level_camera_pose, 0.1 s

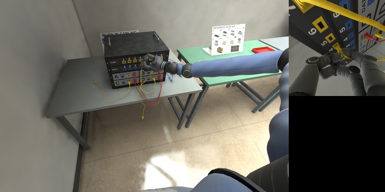R -18 491 835, -77 15 61, -29 77 -56, 0, tips 0 2 167, 15 25 177, -15 -24 120. Base. Head -14 46. Camera 1569, 0 72 69, 100 0 0
R496623459423515561471577444000t500500500i500500500m500500500 B500500500 E500500

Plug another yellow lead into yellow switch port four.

R495623459423515561471578444000t500514489i500477491m500499499
